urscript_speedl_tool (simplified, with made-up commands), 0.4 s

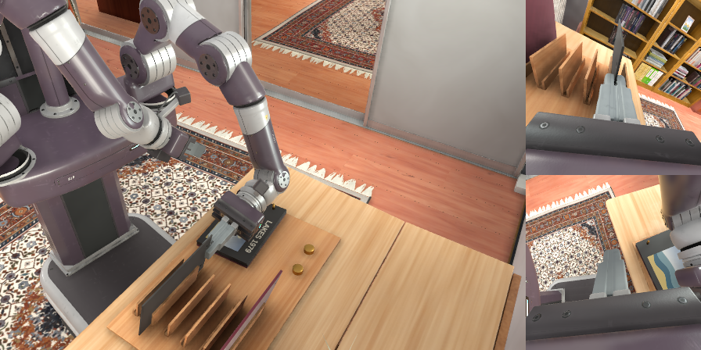R -134 577 759, 48 71 52, 74 0 -67, 0. L -98 659 553, -56 10 -82, -81 -28 51, 2. Base. Camera 741, 1 65 76, 100 -1 0

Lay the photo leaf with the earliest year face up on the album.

right: speedl(in_tool([0.000, 0.000, 0.000, 0.00, 0.00, 0.00]), a=5)
right: rq_move(254)
left: speedl(in_tool([0.055, 0.003, -0.075, 0.00, 0.00, 0.00]), a=5)
left: rq_move(255)
set_base([0.000, 0.000, 0.000])
